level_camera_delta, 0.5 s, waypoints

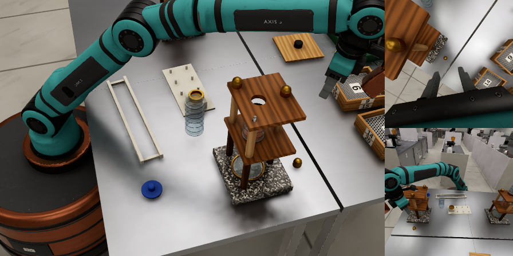R 333 716 774, -15 99 7, 46 0 89, 44. Base. Camera 1008, 0 75 67, 100 0 0

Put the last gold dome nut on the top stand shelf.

R507572498501425506500 B500500500
